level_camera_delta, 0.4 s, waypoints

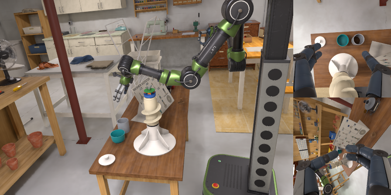R 367 354 1743, -83 56 2, 55 80 25, 16, tips 0 -17 130, 12 16 131, -12 16 131. L -205 524 1244, -39 92 7, 33 7 94, 103, tips 0 60 146, 12 -60 147, -12 -60 147. Base. Camera 852, -4 41 91, 100 10 0

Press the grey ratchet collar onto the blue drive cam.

R499501501500500500501t500500500i500500500m500500500 L499501501500500500501t500500500i500500500m500500500 B567392583
